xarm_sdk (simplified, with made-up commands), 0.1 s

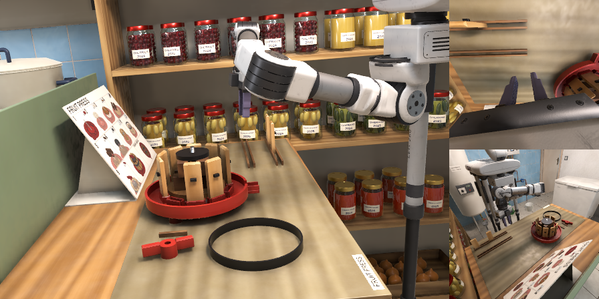R 600 -222 179, 10 1 -100, -21 98 -2, 28. Base. Camera 668 1052 432, 0 -96 -27, -100 2 -8
arm.set_servo_cartesian([599.9, -221.5, 178.9, -179.1, 5.6, -167.6])
arm.set_gripper_position(215)
base.move(0.0, 0.0, 0.0)

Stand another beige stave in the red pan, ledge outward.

arm.set_servo_cartesian([584.3, -241.4, 175.9, -180.7, 4.5, -187.5])
base.move(0.0, -0.1, 0.0)
